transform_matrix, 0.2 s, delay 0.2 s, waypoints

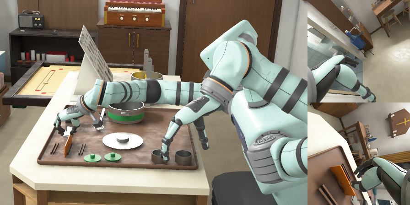R 710 -88 75, 12 -42 -90, 99 4 11, 16, tips 13 25 104, 20 54 105, 5 54 105. L 386 430 267, 0 0 -100, -87 -50 0, 81, tips 13 10 103, 18 -89 104, 3 -90 105. Base. Camera 480 1230 640, -3 -94 -33, -100 2 5
right matrix: 0.015 0.993 0.116 0.710 0.907 0.035 -0.419 -0.088 -0.421 0.112 -0.900 0.075; gripper: 0.016; thumb: 0.013 0.025 0.104; index: 0.020 0.054 0.105; middle: 0.005 0.054 0.105
left matrix: 0.501 -0.865 0.002 0.386 -0.865 -0.501 0.004 0.430 -0.002 -0.004 -1.000 0.267; gripper: 0.081; thumb: 0.013 0.010 0.103; index: 0.018 -0.089 0.104; middle: 0.003 -0.090 0.105
base: 0.000 0.000 0.000

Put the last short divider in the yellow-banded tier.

right matrix: 0.007 0.993 0.119 0.712 0.907 0.044 -0.419 -0.084 -0.422 0.111 -0.900 0.076
left matrix: 0.501 -0.865 0.002 0.386 -0.865 -0.501 0.003 0.430 -0.001 -0.004 -1.000 0.267
